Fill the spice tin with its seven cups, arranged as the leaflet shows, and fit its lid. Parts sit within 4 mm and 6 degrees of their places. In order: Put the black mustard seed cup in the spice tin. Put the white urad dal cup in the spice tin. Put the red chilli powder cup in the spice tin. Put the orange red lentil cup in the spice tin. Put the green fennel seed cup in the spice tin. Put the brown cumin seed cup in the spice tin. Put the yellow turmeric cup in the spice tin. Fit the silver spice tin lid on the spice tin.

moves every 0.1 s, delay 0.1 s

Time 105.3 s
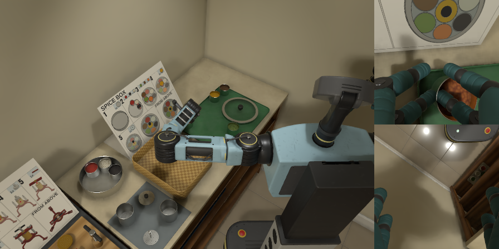C549 R679727463500600500400500501112t519434631i519566631m481566631r481434631e727680403 L488777499478585548571480568014t519515631i519485631m481493629r481507629e477709403

L497453495
L487451485500501500500
L476457474
L465469463500502499500e505501453
L459479456500502499500e509504448
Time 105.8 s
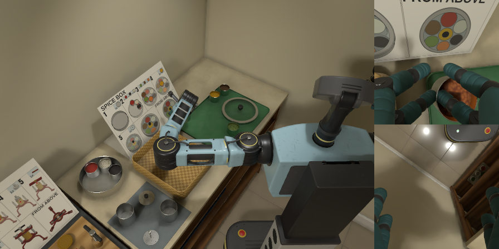C549 R679727463500600500400500501112t519434631i519566631m481566631r481434631e727680403 L483760494478585549571480567014t519515631i519485631m481493629r481507629e477707395

L456488453500503500500e511505449
L455493452500503500500e514504452
L455497452e516504456
L455498452500502500500e517504460
L455499452500503500500e517506466
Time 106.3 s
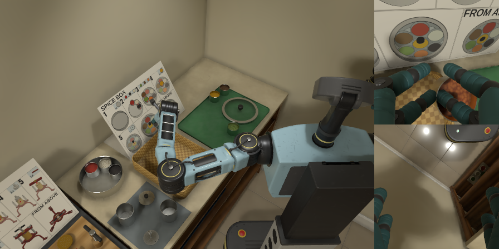C549 R679727463500600500400500501112t519434631i519566631m481566631r481434631e726680403 L464755475481585550574479564014t519515631i519485631m481493629r481507629e481709373

L455499452500503500500
L455499452500503500500
L455499452499503500500
L455499452e512506483
L455499452500503501500e509507488
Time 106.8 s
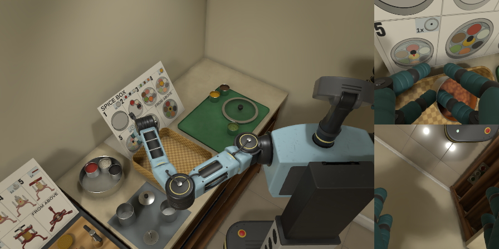C549 R679727463500600500400500501112t519434631i519566631m481566631r481434631e726680403 L444755455484585550577479561014t519515631i519485631m481493629r481507629e488711360

L455500452500503501500e506509493
L455501452e503507497
L456502453499502500500e499505502
L456504453499502500500e496505506
L456507453500502500500
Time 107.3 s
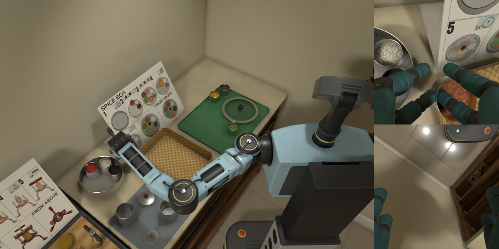C549 R679727463500600500400500501112t519434631i519566631m481566631r481434631e727680403 L424756434486585551579479558014t519515631i519485631m481493629r481507629e491714357

L456510454500502501500
L458514455500502501500
L461516459
L469514467499501501500
L478511476
